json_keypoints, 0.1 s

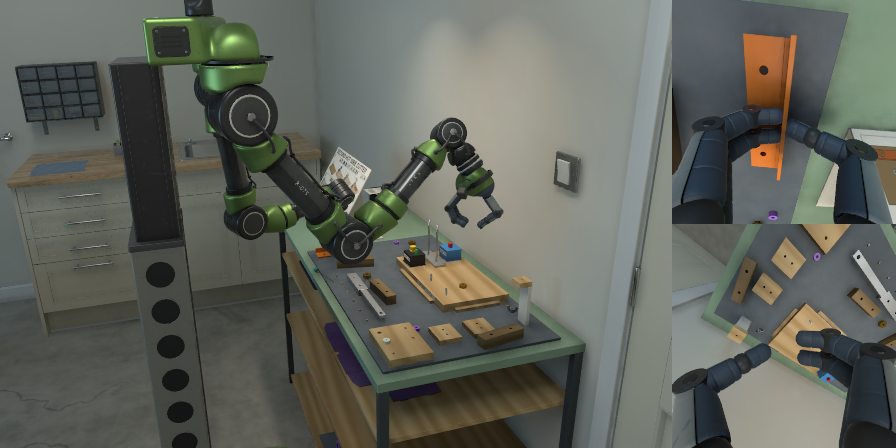R 627 -164 281, 3 8 -100, -72 70 4, 24, tips 0 -21 130, 12 20 130, -12 20 131. L 434 431 17, 0 0 -100, -1 100 0, 0, tips 0 8 128, 12 -8 130, -12 -8 130. Base. Camera -30 -1375 778, 24 91 -34, 96 -26 -3
{"right": {"points": [623.5, -173.9, 400.6, 642.7, -179.8, 280.2, 610.9, -148.7, 281.9], "thumb": [0.0, -21.4, 129.6], "index": [11.5, 19.8, 130.2], "middle": [-11.5, 20.5, 131.2]}, "left": {"points": [433.8, 431.0, 136.6, 433.7, 440.9, 16.6, 433.8, 420.9, 16.6], "thumb": [0.0, 8.0, 128.1], "index": [11.5, -7.6, 130.0], "middle": [-11.5, -7.6, 129.7]}, "base": [0.0, 0.0, 0.000]}

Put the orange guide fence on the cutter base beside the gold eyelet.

{"right": {"points": [623.5, -174.1, 400.6, 642.7, -179.9, 280.2, 611.0, -149.0, 281.8], "thumb": [0.0, -22.0, 130.0], "index": [11.5, 19.9, 130.1], "middle": [-11.5, 20.1, 131.1]}, "left": {"points": [434.3, 431.5, 149.0, 434.2, 441.7, 29.0, 434.4, 421.5, 29.0], "thumb": [0.0, -1.5, 121.9], "index": [11.5, -0.2, 126.2], "middle": [-11.5, 0.4, 125.8]}}
